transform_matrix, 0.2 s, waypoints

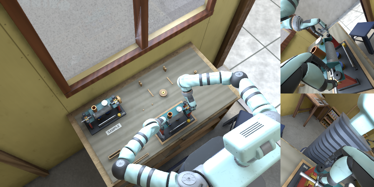R 393 -130 171, 0 0 -100, -99 17 0, 16, tips 13 20 104, 13 60 106, 5 37 62. L 396 89 170, -1 1 -100, -34 94 2, 16, tips 12 -20 105, 13 -60 106, 5 -37 62. Base. Camera 50 435 1609, 37 -22 -90, -56 -83 -3
right matrix: -0.170 -0.985 0.003 0.393 -0.985 0.170 0.003 -0.130 -0.003 -0.002 -1.000 0.171; gripper: 0.016; thumb: 0.013 0.020 0.104; index: 0.013 0.060 0.106; middle: 0.005 0.037 0.062
left matrix: -0.940 -0.340 -0.008 0.396 -0.340 0.940 0.014 0.089 0.003 0.016 -1.000 0.170; gripper: 0.016; thumb: 0.012 -0.020 0.105; index: 0.013 -0.060 0.106; middle: 0.005 -0.037 0.062
base: 0.000 0.000 0.000

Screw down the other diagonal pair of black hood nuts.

right matrix: 0.246 -0.969 0.002 0.385 -0.969 -0.246 -0.005 -0.130 0.005 0.000 -1.000 0.171; thumb: 0.012 0.019 0.104; index: 0.013 0.059 0.106; middle: 0.005 0.036 0.062
left matrix: -0.727 -0.687 -0.005 0.388 -0.687 0.726 0.011 0.088 -0.004 0.011 -1.000 0.170; gripper: 0.015; index: 0.013 -0.059 0.106
